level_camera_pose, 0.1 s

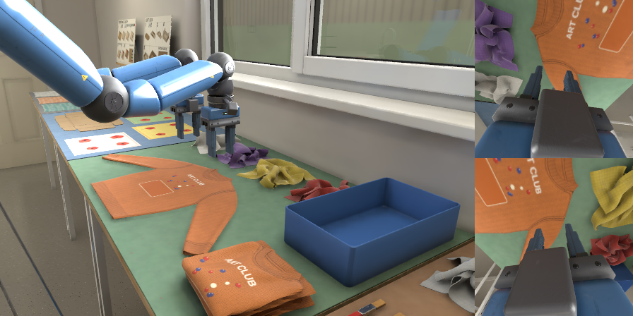R -45 308 989, 0 100 0, 84 0 54, 45. L -156 307 1169, 0 100 0, -84 0 -54, 45. Base. Camera 1209, 0 32 95, 100 0 0
R489577497500600500584500554045 L461577542500600500416500446045 B500500500

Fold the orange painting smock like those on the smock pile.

R489582497 L461581542
